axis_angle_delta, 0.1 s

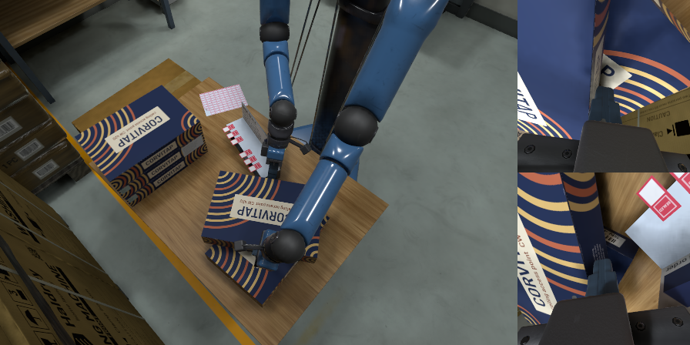R 413 102 772, 38 20 -91, -74 -52 -42, 0. L 624 246 775, 7 -37 -93, 85 51 -13, 0. Base. Camera 807 444 1694, -35 -36 -86, -70 71 -1

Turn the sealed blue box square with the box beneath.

right position: 0.6 0.5 -0.2; rotation: -0.76 0.14 -0.63 0.2
left position: -0.7 -0.4 -0.3; rotation: 0.57 -0.66 0.48 0.1
base: 0.0 0.0 0.0
